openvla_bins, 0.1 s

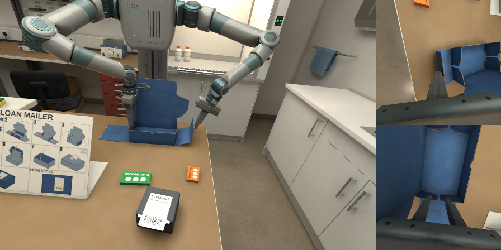R -304 -22 983, -10 84 53, -1 53 -85, 46. L 41 8 998, -46 76 46, -89 -39 -24, 0. Base. Camera 1388, 9 -85 -52

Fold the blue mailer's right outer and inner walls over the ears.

128 128 128 128 128 128 94 124 125 126 128 127 131 1 128 128 128
